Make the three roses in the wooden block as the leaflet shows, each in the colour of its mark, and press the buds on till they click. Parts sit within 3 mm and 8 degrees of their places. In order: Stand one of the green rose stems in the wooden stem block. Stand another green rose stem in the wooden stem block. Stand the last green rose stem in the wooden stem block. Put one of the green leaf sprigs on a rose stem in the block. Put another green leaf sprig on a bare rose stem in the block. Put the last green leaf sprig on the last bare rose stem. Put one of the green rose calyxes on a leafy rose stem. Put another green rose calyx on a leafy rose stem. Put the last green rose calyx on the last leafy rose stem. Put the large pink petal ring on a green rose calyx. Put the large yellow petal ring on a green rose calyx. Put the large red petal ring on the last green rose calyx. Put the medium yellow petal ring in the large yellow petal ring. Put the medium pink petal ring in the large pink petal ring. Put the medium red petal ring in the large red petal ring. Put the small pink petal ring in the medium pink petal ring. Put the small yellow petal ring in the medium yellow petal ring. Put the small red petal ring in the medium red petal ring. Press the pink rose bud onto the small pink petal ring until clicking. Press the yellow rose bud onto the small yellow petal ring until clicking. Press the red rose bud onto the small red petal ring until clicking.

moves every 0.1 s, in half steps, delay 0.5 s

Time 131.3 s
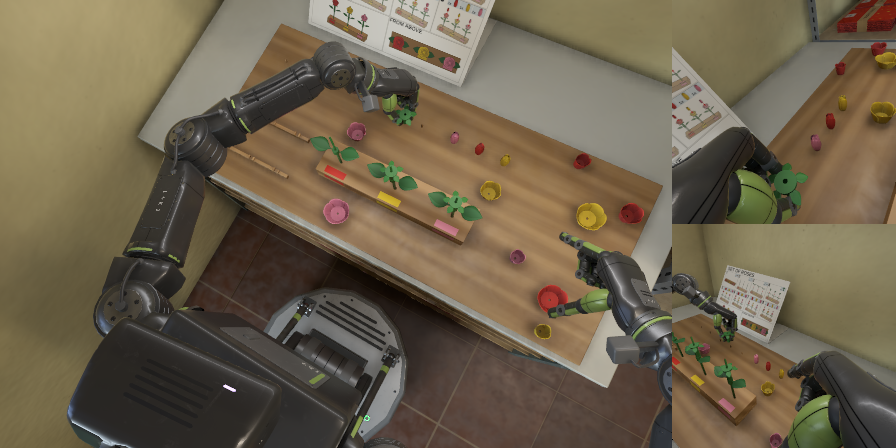C575 R561687269450585518521492597072t515488623i516605624m506544574r490540566l478539560e565671166 L501724357517594471413501452003t515468625i516445627m506456569r490459561l478460555e404688331

L435432469499494502500
L435434469498494499500
L442446472498494499500e444470488
L453462478e457476489
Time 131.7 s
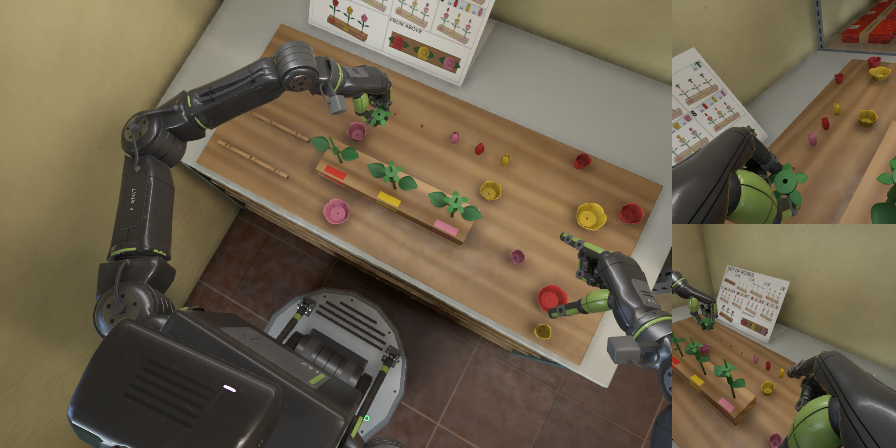C575 R561688269450585518521492597072t515488623i516605624m506544574r490540566l478539560e565671166 L489711351519594471415501448003t515468625i516445627m506456569r490459561l478460555e388682331

L469486485499498502500e475494492
L486504492
L494508498498500499500
hold
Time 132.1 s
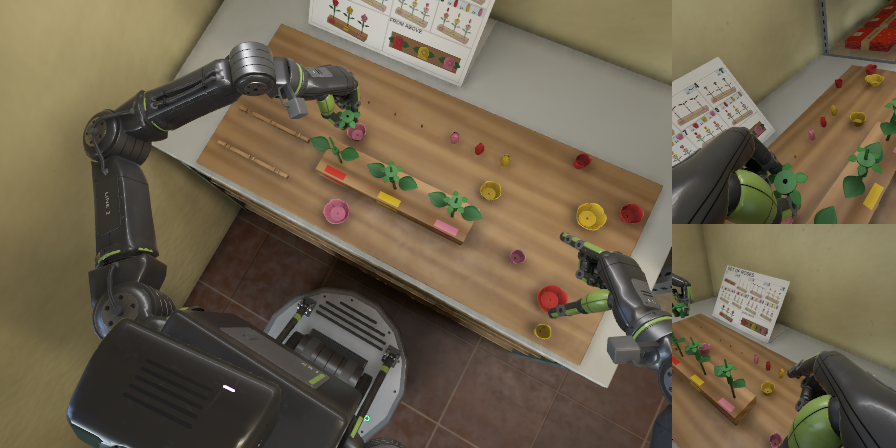C575 R561688269450585518521492597072t515488623i516605624m506544574r490540566l478539560e565671166 L475697343520594473418501443003t515468625i516445627m506456569r490459561l478460555e375676329

Lt502494498i500507498
hold
hold
hold
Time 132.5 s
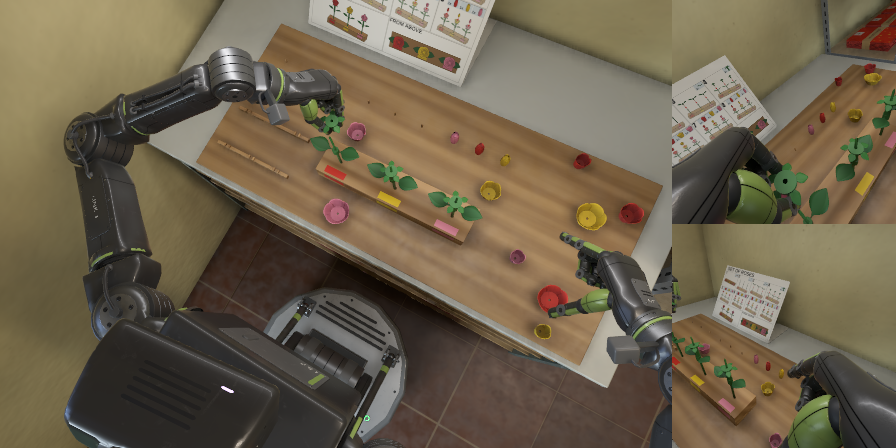C575 R561688269450585518521492597072t515488623i516605624m506544574r490540566l478539560e565671166 L472697342520594472418500442003t515468625i516445627m506456569r490459561l478460555e371676328

L498498499
hold
hold
L498500499
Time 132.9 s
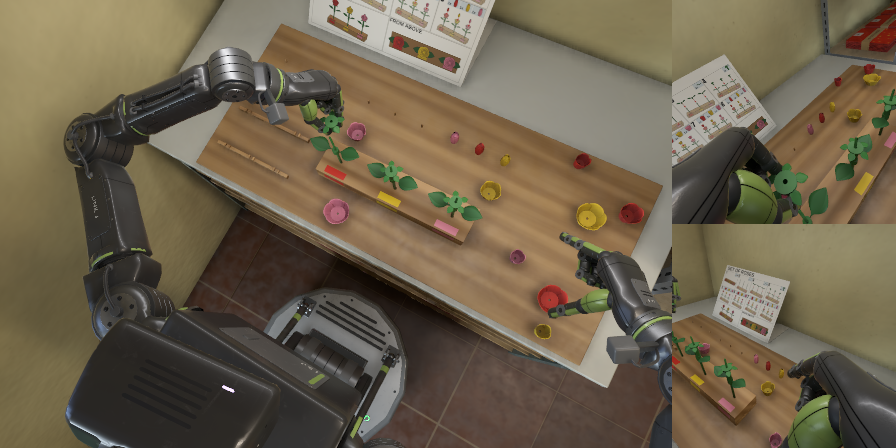C575 R561688269450585518521492597072t515488623i516605624m506544574r490540566l478539560e565671166 L472697342520594472418500442003t515468624i516445626m506456569r490459561l478460555e371676328

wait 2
L498498499
hold
L494498498
L490502494498500499500
L486506492496500500500
L484508491494500500500
L488506493496500500500
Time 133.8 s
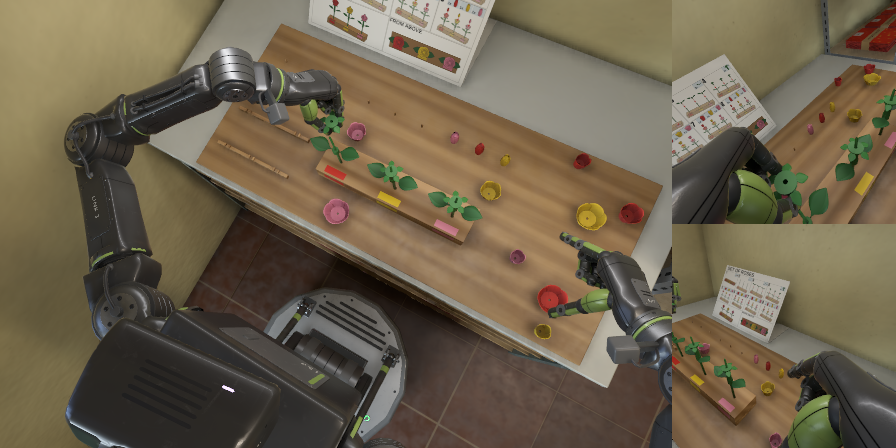C575 R561688269450585518521492597072t515488623i516605624m506544574r490540566l478539560e565671166 L472698342520594472418500442003t515469624i516445626m506456569r490459561l478460555e371676328

L493506495497500501500
L497508497
L498508499
L496508498
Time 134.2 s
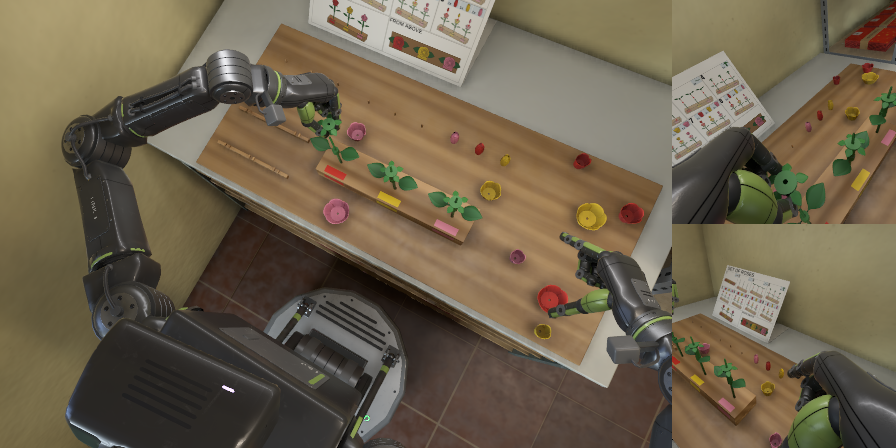C575 R561688269450585518521492597072t515488623i516605624m506544574r490540566l478539560e565671166 L470699341520593469418498442003t515469624i516445626m506456569r490459561l478460555e369677327

L496510498
L498508499
hold
L498498499
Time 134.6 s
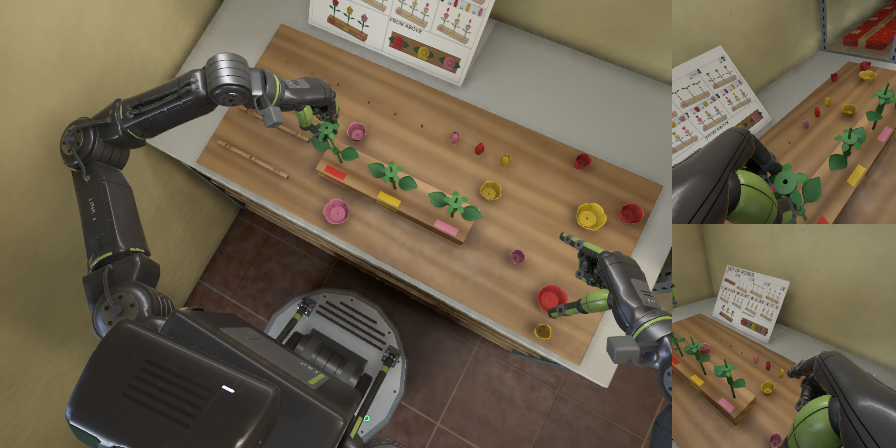C575 R561688269450585518521492597072t515488623i516605624m506544574r490540566l478539560e565671166 L469701340520593468418497442003t515469624i516445626m506456569r490459561l478460555e368677327

hold
hold
L498510499
L497524501
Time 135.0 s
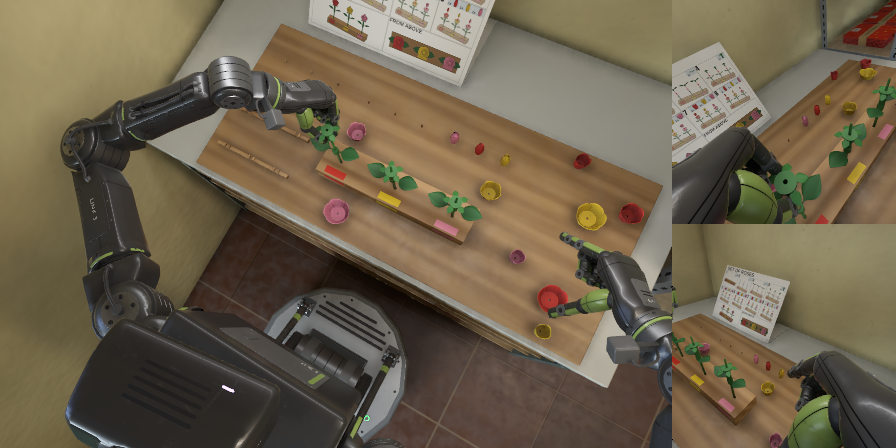C575 R561688269450585518521492597072t515488623i516605624m506544574r490540566l478539560e565671166 L469703340519593468418497442003t515468624i516445626m506456569r490459561l478460555e368678327

L497538501
L497544501
L498544499
L497538501
L498528499
L498518499t501495499i501504499
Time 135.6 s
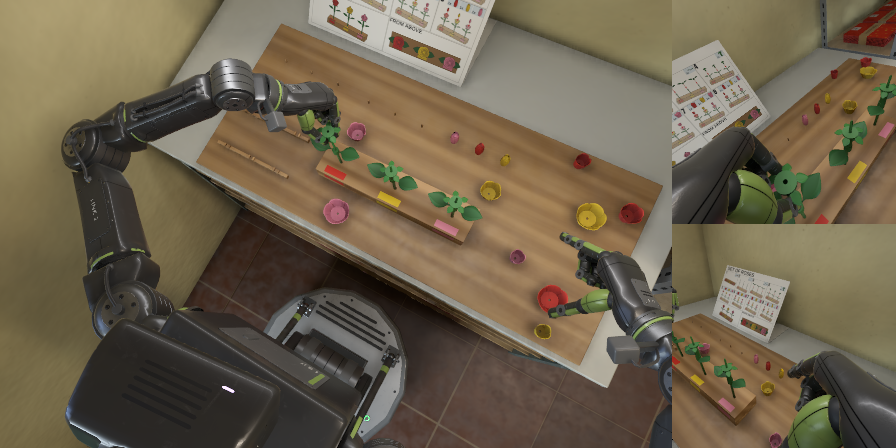C575 R561688269450585518521492597072t515488623i516605624m506544574r490540566l478539560e565671166 L469707340519593468418497442003t515468624i516445626m506456569r490459561l478460555e367680326

L498508499t500498500i500502500
Lt500501500i500499500
Lt500503500i500497500
L498498499t500504500i499492501
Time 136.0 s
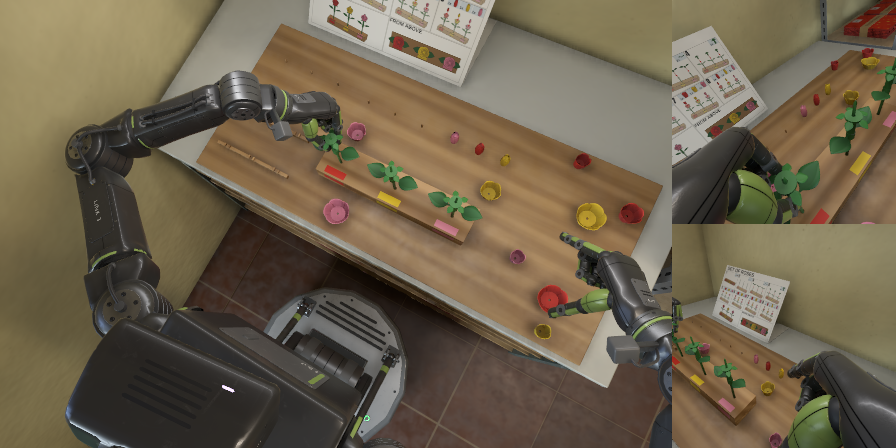C575 R561688269450585518521492597072t515488623i516605624m506544574r490540566l478539560e565671166 L469716341519593468418497442003t515468624i516445626m506456569r490459561l478460555e366684325

Lt501515499i499477497m500500503r500500502l500500502
Lt501521499i499472497m500501504
Lt500514499i500480496m500501504
Lt500502500i500493499m500500503r500500502l500500502
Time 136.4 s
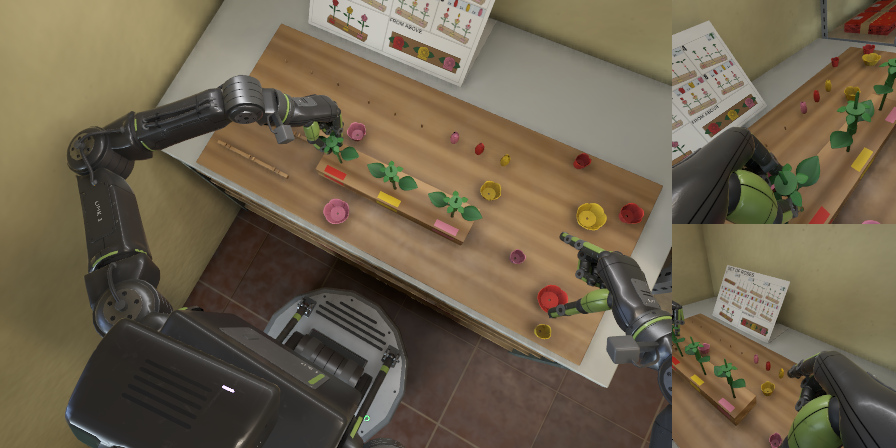C575 R561688269450585518521492597072t515488623i516605624m506544574r490540566l478539560e565671166 L469718341519593468418497442006t515471625i516444627m506456569r490459561l478460555e366684325

Lt500495500i500502501
Lt500495500r500500502
Lr500500502l501500501
Li500501500
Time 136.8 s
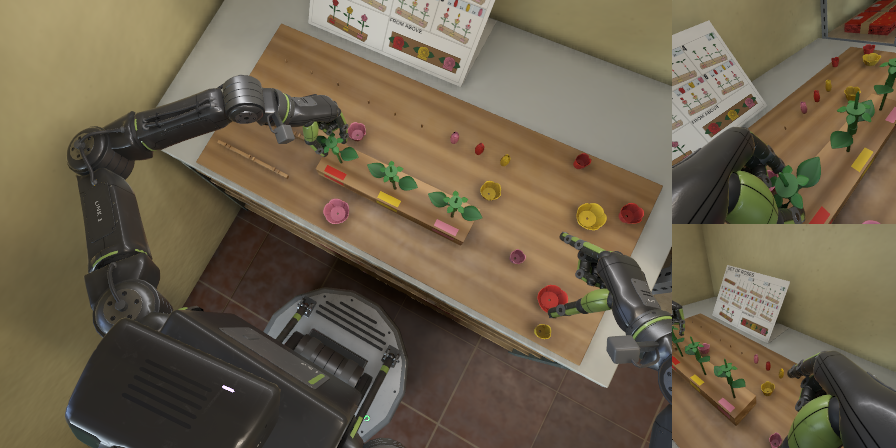C575 R561688269450585518521492597072t515488623i516605624m506544574r490540566l478539560e565671166 L469718341519593468418497442036t516489624i515420624m507457572r490459562l478460557e366684325

Lr500501501
Ll500501501
L498496499
L498484499
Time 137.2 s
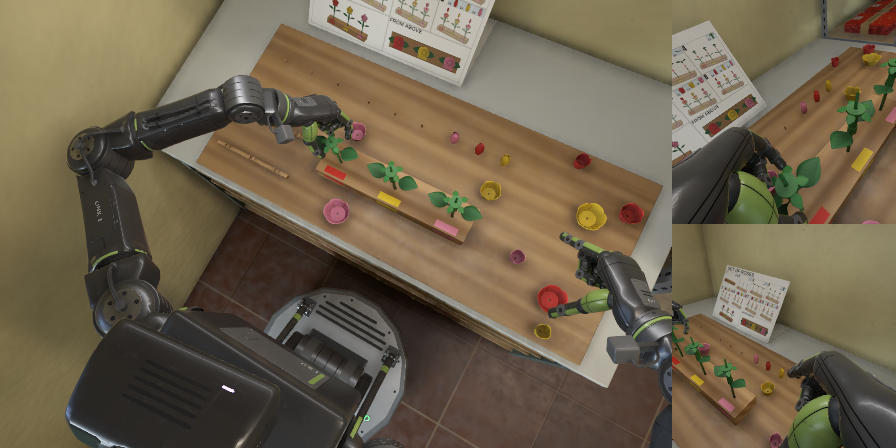C575 R561688269450585518521492597072t515488623i516605624m506544574r490540566l478539560e565671166 L469718341519593468418497442031t515485624i515422625m507456574r490459565l478460558e366684325

L498466499t500506500i500494500
L498450499t500513500i500487500
L497442497502502501500e502472505
L496450483508510501500
L492466468514516504500
L489488450517522505500
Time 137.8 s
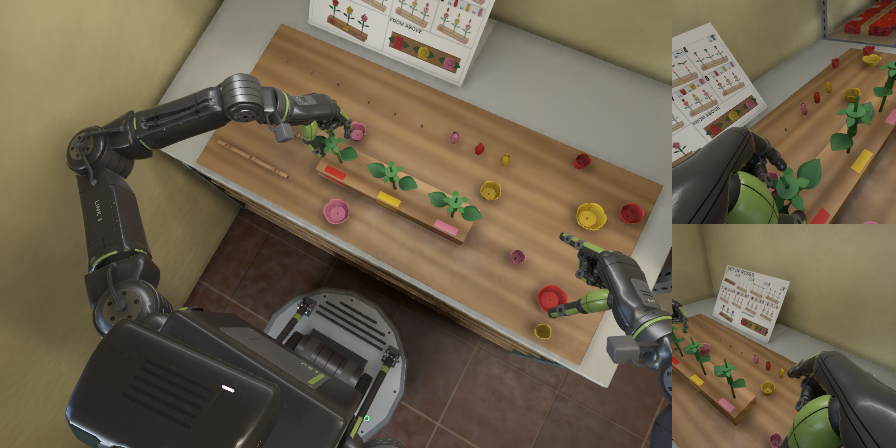C575 R561688269450585518521492597072t515488623i516605624m506544574r490540566l478539560e565671166 L469714341520593468419497442031t515485624i515421625m507456574r490460566l479461560e367683326

L486506440520526508500
L487520438520526508500
L488530441521526507500
L488540445523528507500
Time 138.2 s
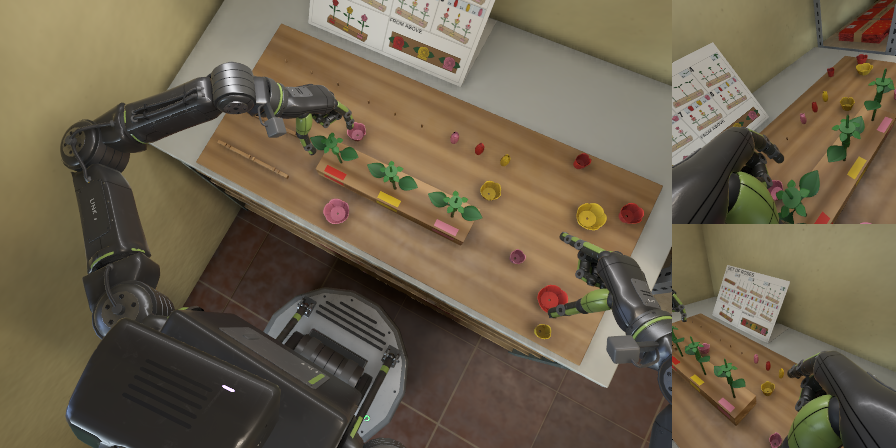C575 R561688269450585518521492597072t515488623i516605624m506544574r490540566l478539560e565671166 L469704338516595472415499448049t515497624i515409625m507456574r490460566l478461560e367678326

L490546450521526507500
L491562455517520505500
L490574461512516503500
L493582471506508502500
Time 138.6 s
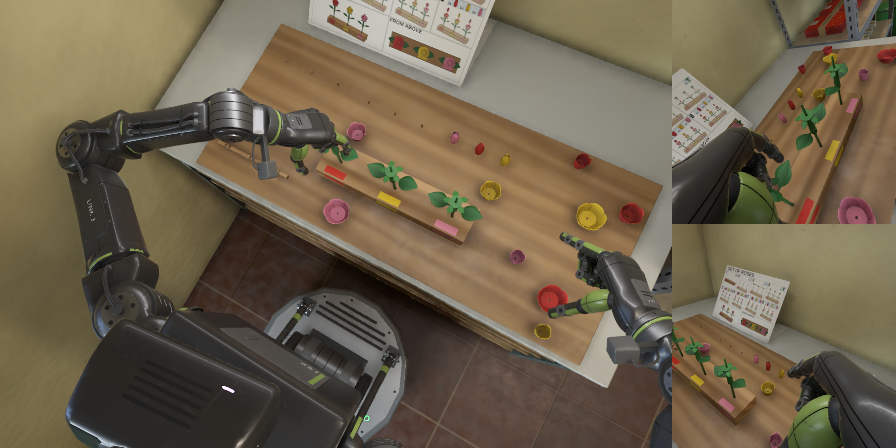C575 R561688269450585518521492597072t515488623i516605624m506544574r490540566l478539560e565671166 L465710324505599488405501468050t515497624i515409625m507456574r490460566l478461560e365678326

L494580482
L496562490e494522493
L497540497
L498520499
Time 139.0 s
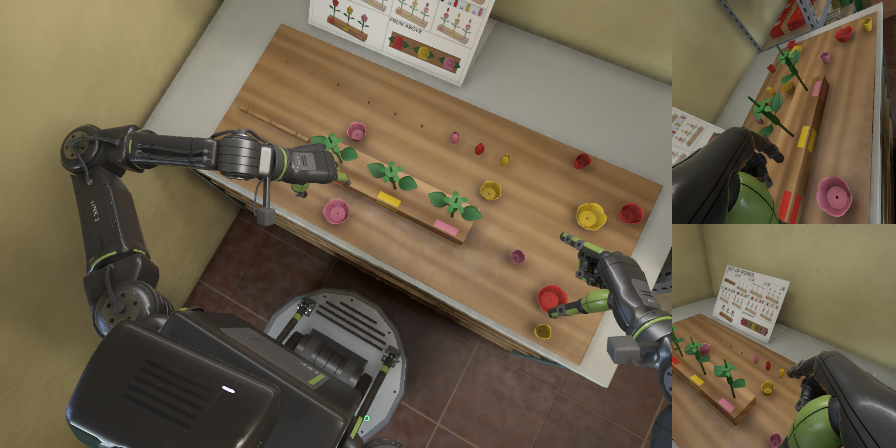C575 R561688269450585518521492597072t515488623i516605624m506544574r490540566l478539560e565671166 L464725315500600500402500482050t515497624i515409625m507456574r490460566l478461560e365684325

hold
hold
hold
L504508500
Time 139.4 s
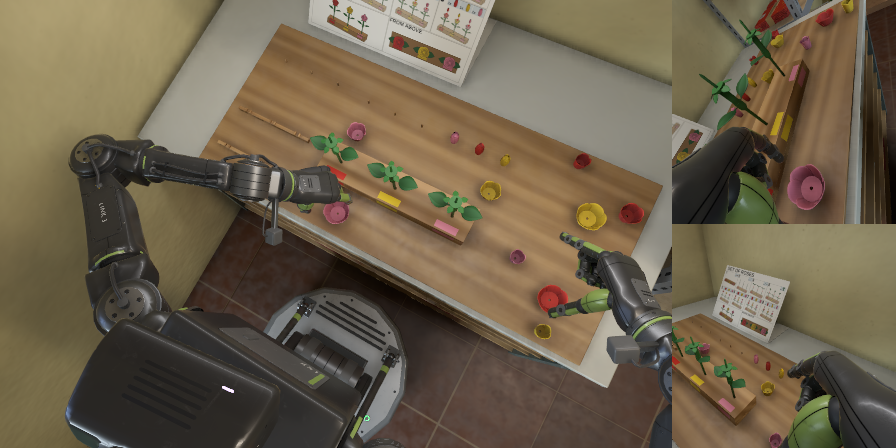C575 R561687269450585518521492597072t515488623i516605624m506544574r490540566l478539560e565670166 L463737314500600500402500482050t515497624i515409625m507456574r490460566l478461560e365689323

L512520498
L514528497
L512532498501502498500
L505530498
L501522498
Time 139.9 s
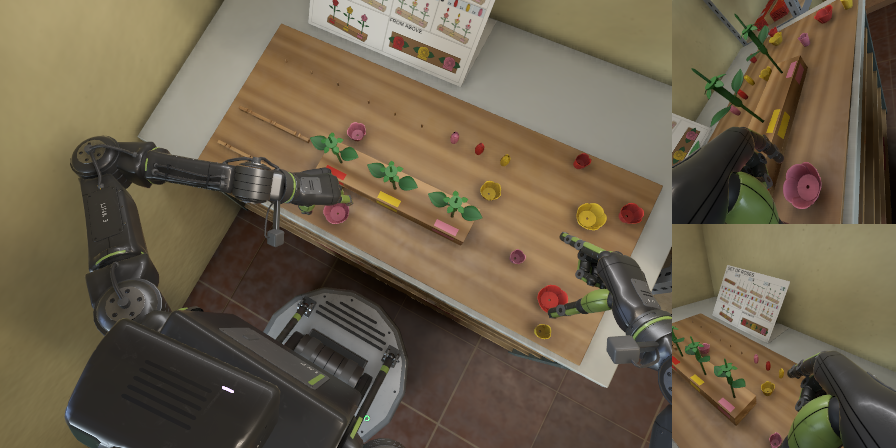C575 R561688269450585518521492597072t515488623i516605624m506544574r490540566l478539560e565670166 L464738314500600500402500482050t515497624i515409625m507456574r490460566l478461560e365690323

L498512499
hold
hold
Lt500493500i500506500
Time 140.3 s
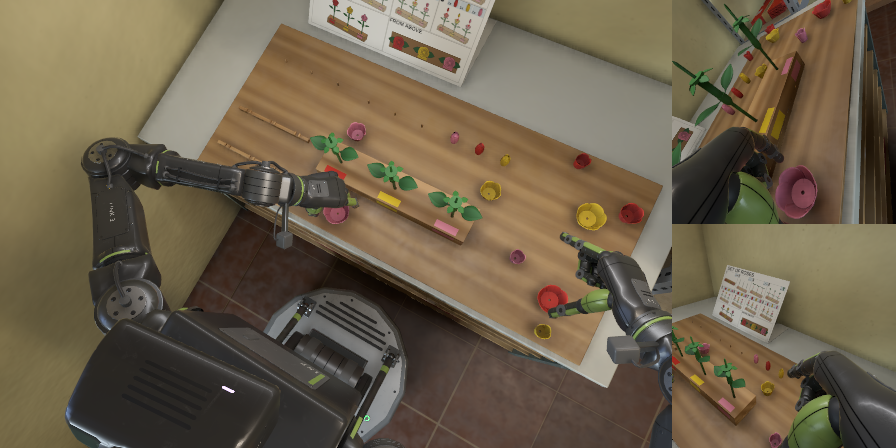C575 R561688269450585518521492597072t515488623i516605624m506544574r490540566l478539560e565670166 L467746313500600500402500483050t515497624i515409625m507456574r490460566l478461560e368694323

hold
Lt500493500i500506500
Lt500494500i500506500
Lt500495500i500506500
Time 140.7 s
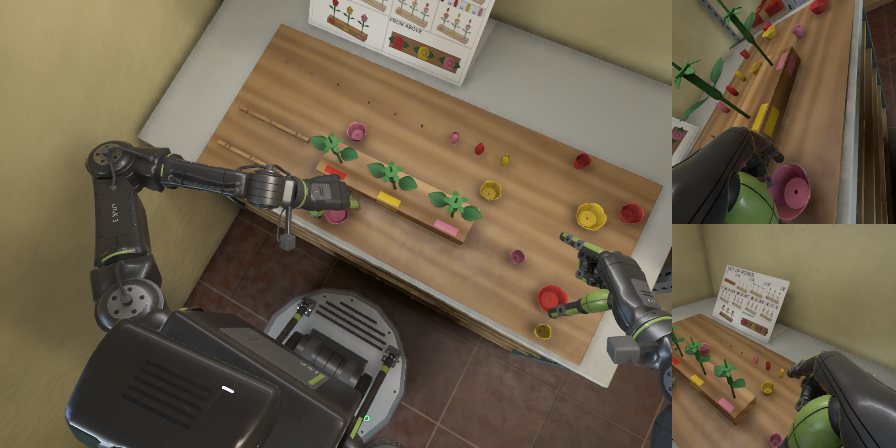C575 R561688269450585518521492597072t515488623i516605624m506544574r490540566l478539560e565670166 L467748313500600500402501483048t515496624i515410625m507456574r490460566l478461560e368695323

Li500505500
Lt500496500i500505500
Li500505500
Lt500499500i500502500
Lt500498500i500502500m500500498r500500498l500499498
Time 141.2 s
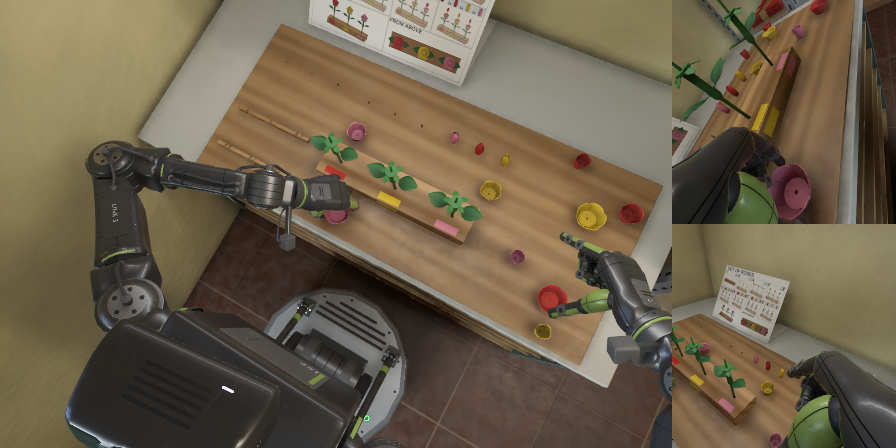C575 R561688269450585518521492597072t515488623i516605624m506544574r490540566l478539560e565670166 L467748313501600500402501483035t515488624i515419625m507456574r490460566l478461560e368695323

Lt500496500i500504500m500500497r500500497
Lm500500497l501500497
Lm500500497r500499498l501500498
hold
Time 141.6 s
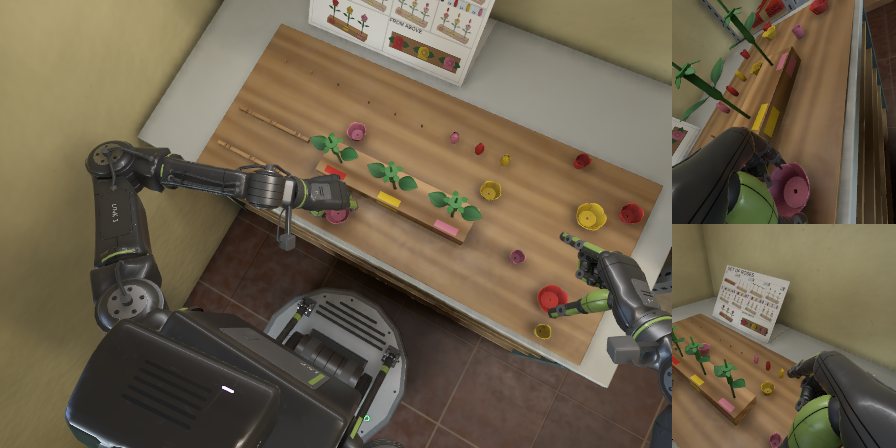C575 R561688269450585518521492597072t515488623i516605624m506544574r490540566l478539560e565670166 L467748313501600500402501483033t515487624i515421625m507456574r490460566l478461560e368695323

hold
L498482499
L498462499500498500500
L500434500
L503412499500498500500
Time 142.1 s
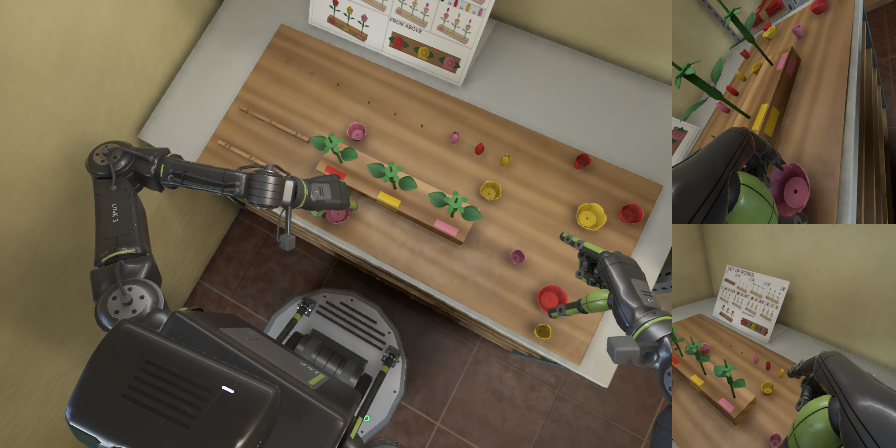C575 R561688269450585518521492597072t515488623i516605624m506544574r490540566l478539560e565670166 L467748313501600500402501483032t515486624i515422625m507456570r490459562l479460556e368695323

L504400500500496500500
L506396500e521450517
L511394500499496502500e524444521
L515396500
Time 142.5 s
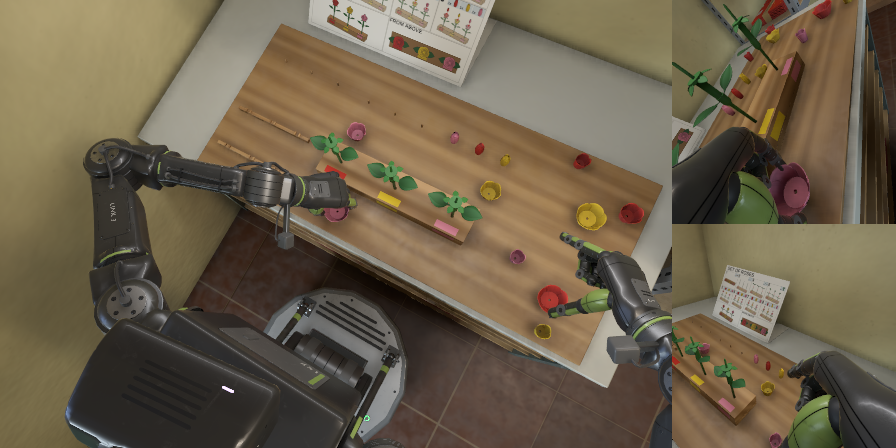C575 R561688269450585518521492597072t515488623i516605624m506544574r490540566l478539560e565670166 L467740313501600500402501482032t515486624i515422625m507456569r490459562l479460556e368692324

L522398498500496500500
L529398499500496500500
L538402498
L546408498500496500500
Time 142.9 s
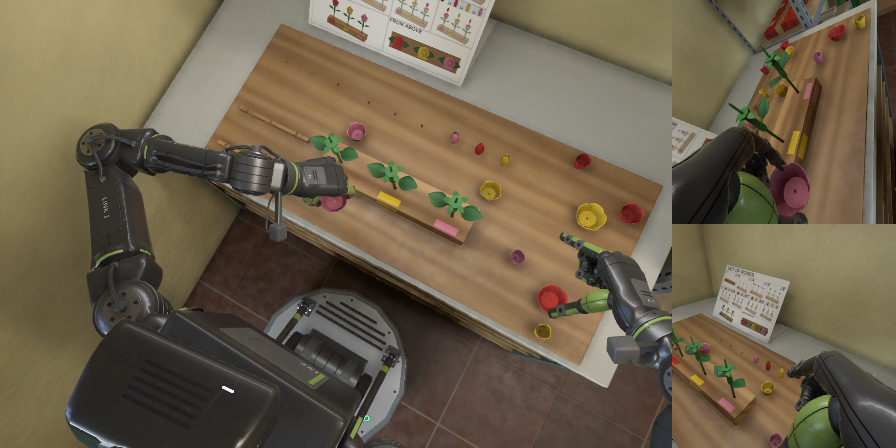C575 R561688269450585518521492597072t515488623i516605624m506544574r490540566l478539560e565671166 L469717313500600500402501479032t515486624i515422625m507456569r490459562l479460556e372681328

L558418496
L571428497500496500500
L584448496e591454495
L592468493
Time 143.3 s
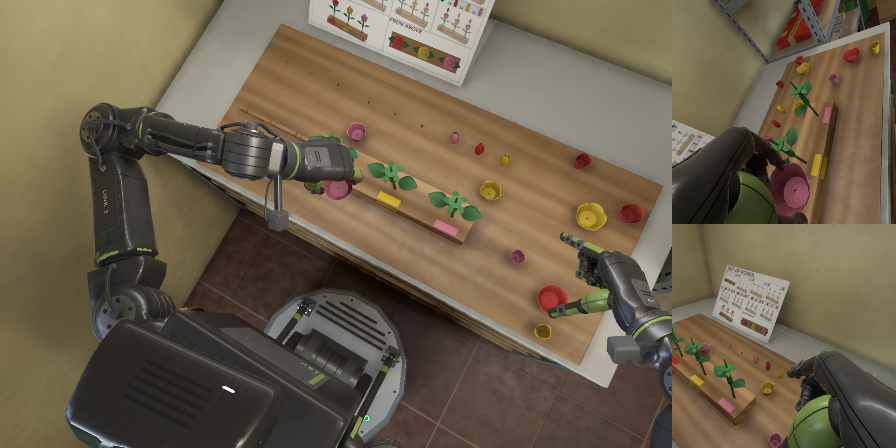C575 R561688269450585518521492597072t515488623i516605624m506544574r490540566l478539560e565671166 L477692313500600500403500477032t515486624i515422625m507456569r490459562l479460556e383670331

L596492493
L597512495
L595530496
L590544497
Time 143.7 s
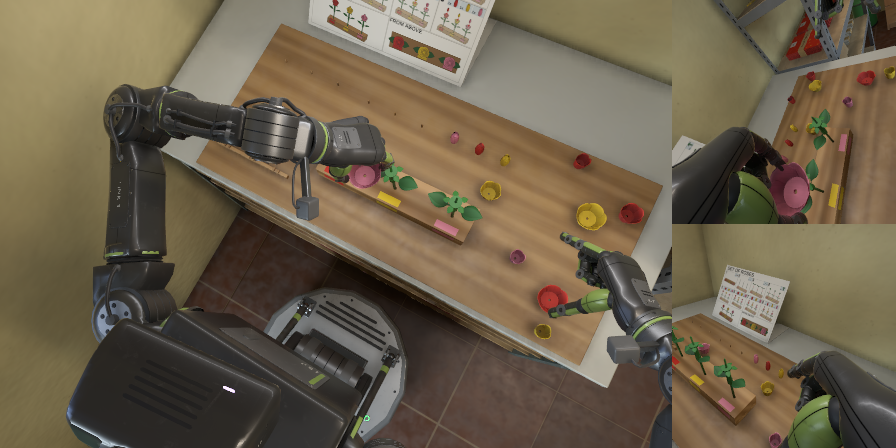C575 R561688269450585518521492597072t515488623i516605624m506544574r490540566l478539560e565671166 L492679312500600499403499474032t515486624i515422625m507456569r490459562l479460556e402660332

L582554495
L571558495
L545552497e534518486
L520540500e513514495
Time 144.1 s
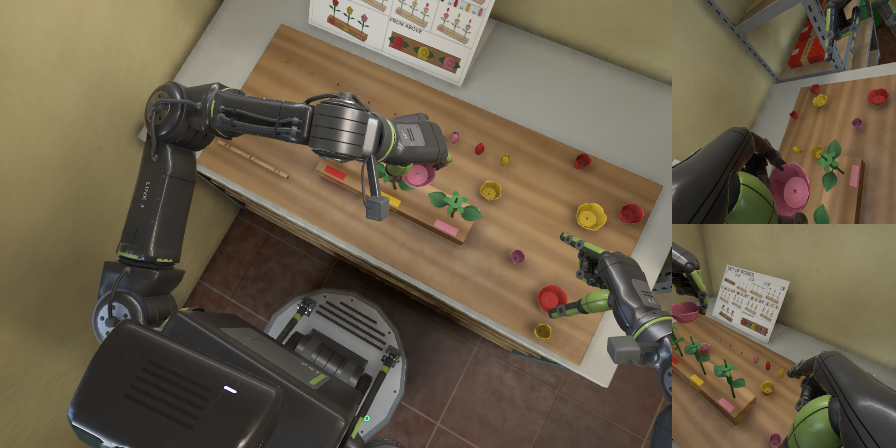C575 R561688269450585518521492597072t515488623i516605624m506544574r490540566l478539560e565671166 L517682311499600499403499474032t515486624i515422625m507456569r490459562l479460556e422658328

L504520502e507514499
hold
hold
L496500498
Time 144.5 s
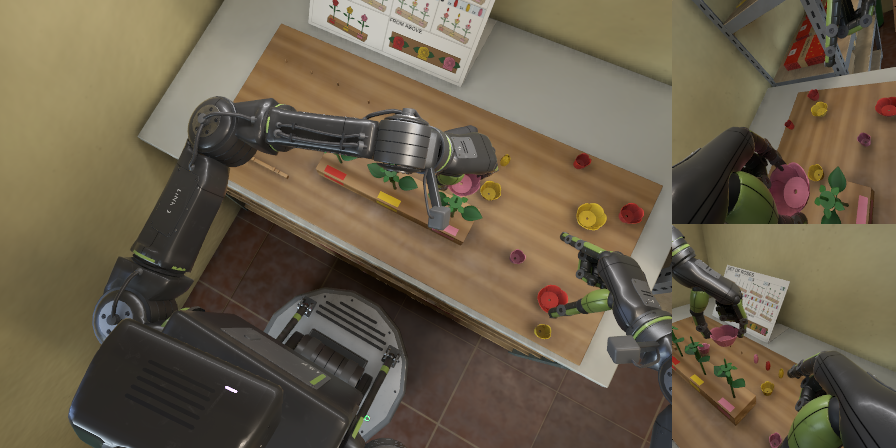C575 R561688269450585518521492597072t515488623i516605624m506544574r490540566l478539560e565671166 L530694310499600499403499474032t515486624i515422626m507456569r490459562l479460556e434663323

hold
hold
hold
hold
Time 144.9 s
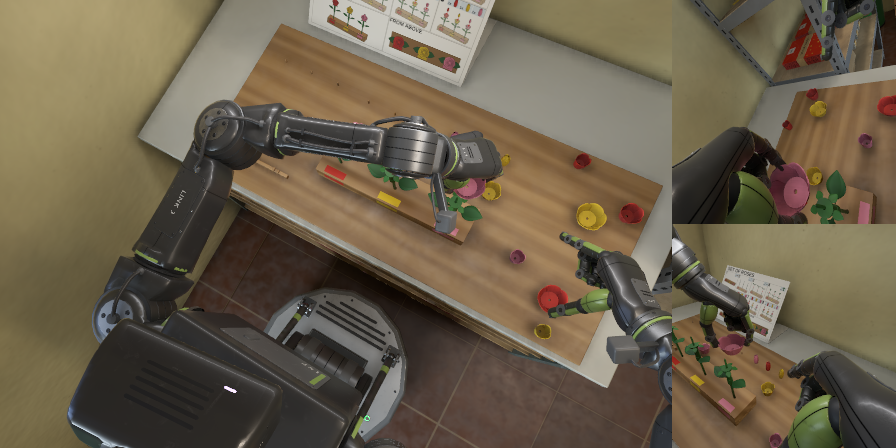C575 R561688269450585518521492597072t515488623i516605624m506544574r490540566l478539560e565670166 L531696310500600499403500474032t515486624i515422625m507456569r490459562l479460556e435665323

L492500494
L486504488
L481506483
L480506485
L485506489
L493506495
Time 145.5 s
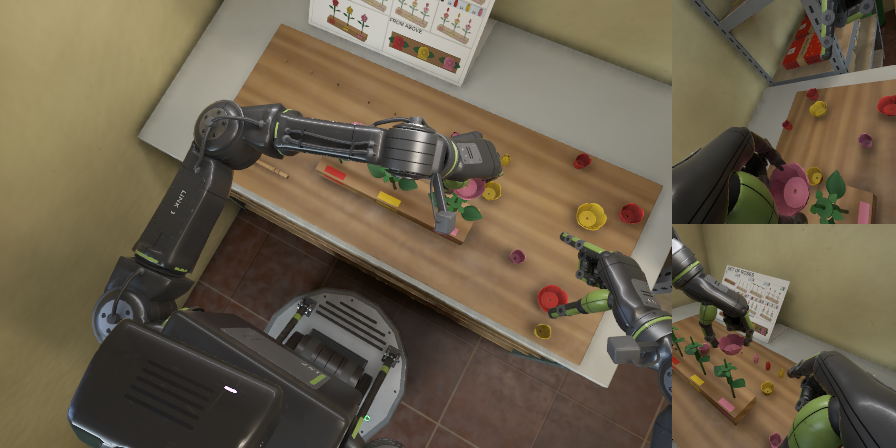C575 R561688269450585518521492597072t515488623i516605624m506544574r490540566l478539560e565671166 L531696310500600499403500474032t515486624i515422626m507456569r490459562l479460556e434665324

L497508497
L496508498
L496508498
L498508499
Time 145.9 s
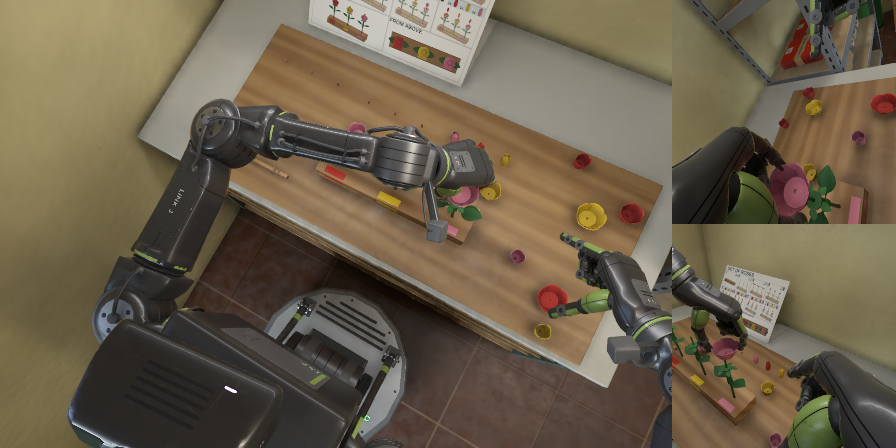C575 R561688269450585518521492597072t515488623i516605624m506544574r490540566l478539560e565671166 L527697307500600500403500474032t515486624i515422626m507456569r490459562l479460556e432666325

L498506499
hold
hold
hold
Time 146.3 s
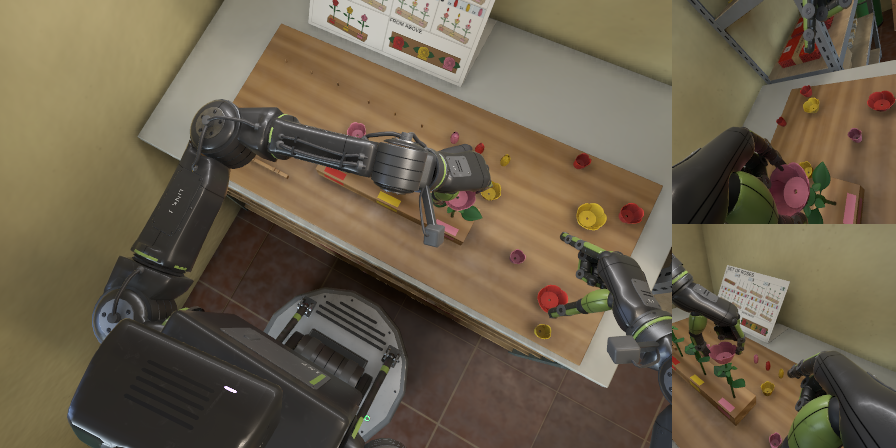C575 R561688269450585518521492597072t515488623i516605624m506544574r490540566l478539560e565671166 L527700306500600500403500474032t515486624i515422626m507456569r490459562l479460556e432667325

L496508500
L497520501
L498522499
L498518499t500497500i501503500r500500499
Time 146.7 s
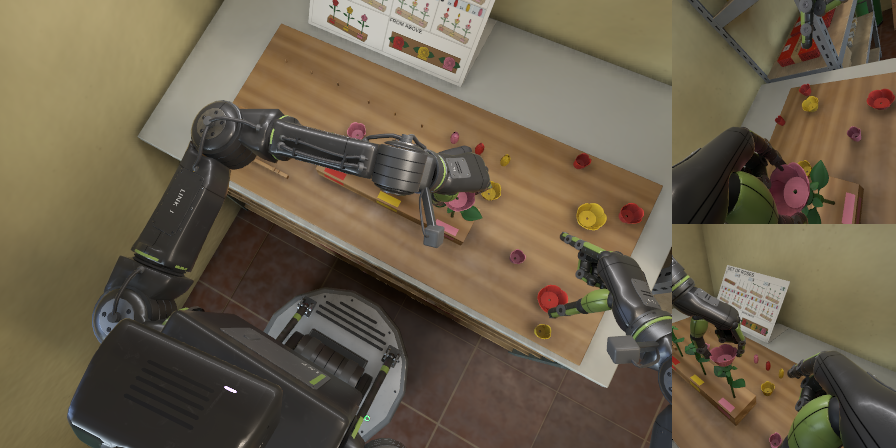C575 R561688269450585518521492597072t515488623i516605624m506544574r490540566l478539560e565671166 L527701306500600500403500474032t515486624i515422625m507456569r490459562l479460556e432668325

Lt500499500i500501500r500500499
Lt500501500i500499500r500500501
Lt500503500i500497500r500500501
Lt500505500i500495500
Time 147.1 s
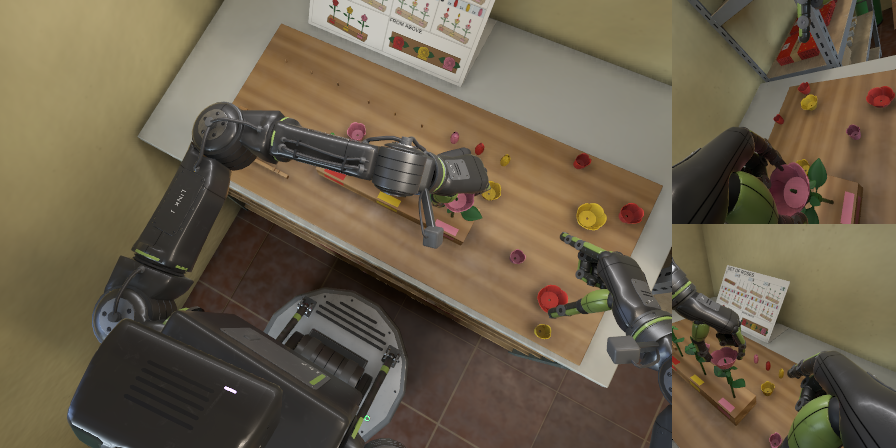C575 R561688269450585518521492597072t515488623i516605624m506544574r490540566l478539560e565671166 L527705307500600500403500474032t515486624i515422625m507456569r490459562l479460556e432670325

Lt500508500i500491500m500500502r500500502l500500502
Lt500505500i500494500m500500504
hold
Lm500500503r499500502l500500502
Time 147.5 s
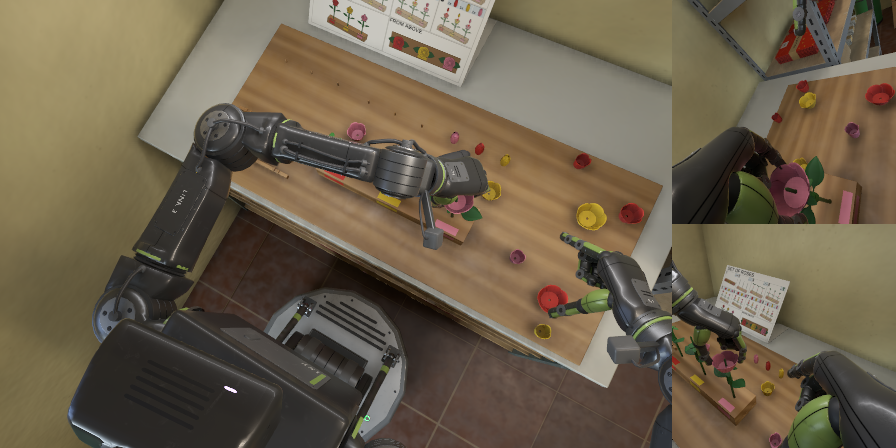C575 R561688269450585518521492597072t515488623i516605624m506544574r490540566l478539560e565671166 L527706307500600500403500474035t515488624i515420626m507456569r491459563l479460556e432671325

hold
Lr500501501
hold
hold
